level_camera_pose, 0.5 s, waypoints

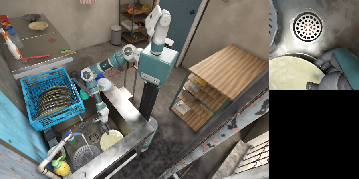R -125 1177 506, 52 62 -59, -57 76 31, 21, tips 15 39 125, 21 78 125, 4 73 126, -13 69 122, -29 57 109. Base. Camera 1251, 7 75 66, 100 -9 0
R469794377552562441443576531021t500500500i500500500m500500500r500500500l500500500 B500500500

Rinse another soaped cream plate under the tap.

R469795376551562440444577531000t503530487i499482497m500490497r501497499l501512500
